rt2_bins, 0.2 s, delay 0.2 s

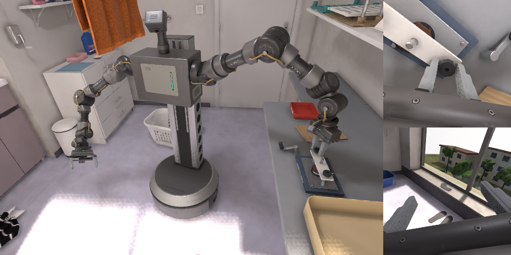R 538 -302 707, 60 80 -7, 74 -53 41, 110. L 247 800 905, 0 0 -100, -78 -62 0, 31. Base. Camera 1077 644 1514, -74 -37 -56, -41 91 -7

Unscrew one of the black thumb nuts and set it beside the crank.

0 128 128 128 128 128 128 0 128 128 128 128 128 152 255 128 128 128
